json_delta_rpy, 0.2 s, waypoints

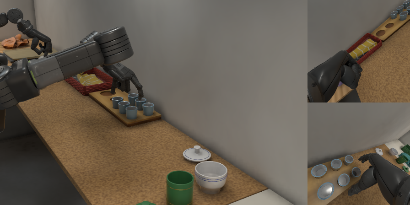R 545 -198 112, 17 6 -98, 34 -94 0, 96, tips 15 -12 123, 24 106 124, 6 106 125, -10 40 66, -22 39 59. L 539 354 152, -5 -9 -99, -90 44 0, 0, tips 21 -44 81, 17 -48 125, 6 -43 74, -10 -40 66, -22 -39 60. Base. Camera -392 -1237 602, 68 65 -35, 69 -72 0

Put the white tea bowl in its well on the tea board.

{"right": {"position": {"x": -18.7, "y": -46.2, "z": 7.0}, "rotation": {"roll": 0.6, "pitch": -2.2, "yaw": -2.2}, "thumb": {"thumb_x": 0.1, "thumb_y": -0.1, "thumb_z": 0.2}, "index": {"index_x": 0.1, "index_y": -0.1, "index_z": -0.1}, "middle": {"middle_x": -0.1, "middle_y": 0.2, "middle_z": 0.0}, "ring": {"ring_x": -0.1, "ring_y": 0.0, "ring_z": -0.1}, "little": {"little_x": 0.2, "little_y": 0.0, "little_z": 0.1}}, "left": {"position": {"x": 0.2, "y": 0.1, "z": -0.3}, "rotation": {"roll": 0.1, "pitch": 0.1, "yaw": 0.6}, "thumb": {"thumb_x": 0.0, "thumb_y": -0.1, "thumb_z": 0.1}, "index": {"index_x": 0.2, "index_y": -0.4, "index_z": -0.3}, "middle": {"middle_x": -0.2, "middle_y": 0.0, "middle_z": 0.9}, "ring": {"ring_x": 0.0, "ring_y": 0.0, "ring_z": -0.1}, "little": {"little_x": 0.1, "little_y": 0.0, "little_z": -0.1}}, "base": {"forward": -0.4, "left": 0.3, "turn_left": 0.0}}
